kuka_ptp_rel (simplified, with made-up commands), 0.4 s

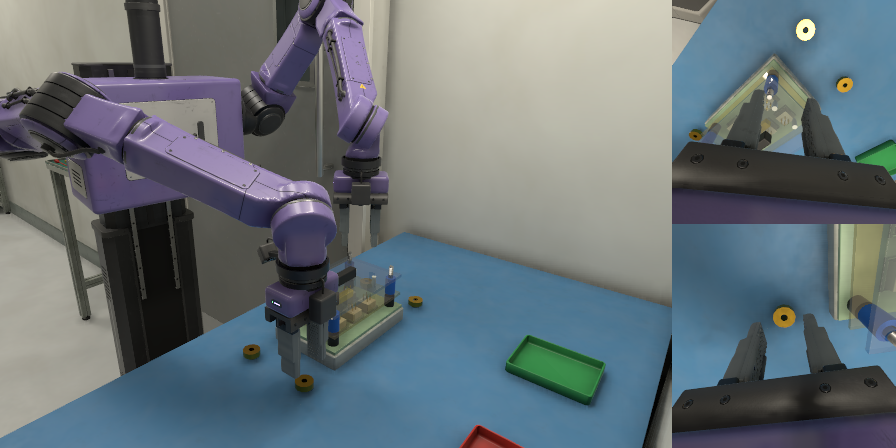R joints 104 0 47 53 -28 -80 53, 616 -42 54, 0 0 -100, -16 99 0, 42. L joints 147 13 19 106 -14 -56 1, 489 186 137, 1 0 -100, 69 73 0, 42. Torso joints 689. Base. Camera 1050 -369 457, -70 62 -35, 66 75 1

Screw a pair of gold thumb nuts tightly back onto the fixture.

R: PTP_REL {A1 -0.18, A2 -0.09, A3 0.01, A4 -0.31, A5 0.04, A6 -0.09, A7 -0.10}
L: PTP_REL {A1 -2.07, A2 -4.36, A3 -10.98, A4 6.30, A5 4.17, A6 15.38, A7 20.59}
